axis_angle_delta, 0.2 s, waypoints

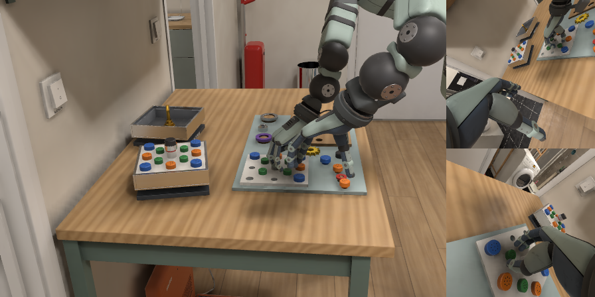R 490 54 43, 0 -1 -100, 92 40 0, 27, tips 12 20 105, 21 59 105, 5 60 105, -9 36 49. L 415 340 182, 1 0 -100, -90 44 -1, 81, tips 13 10 103, 18 -89 104, 3 -89 105, -11 -90 102. Base. Camera 439 1123 563, 17 -90 -40, -98 -16 -5

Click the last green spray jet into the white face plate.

right position: 1.1 0.5 0.4; rotation: -0.21 0.97 0.16 0.1; gripper: 2.9; thumb: 0.0 -0.1 0.0; index: -0.1 0.1 0.0; middle: 0.0 0.0 0.0; ring: 0.0 -0.1 0.5
left position: 0.0 0.0 0.0
base: 0.0 0.0 0.0
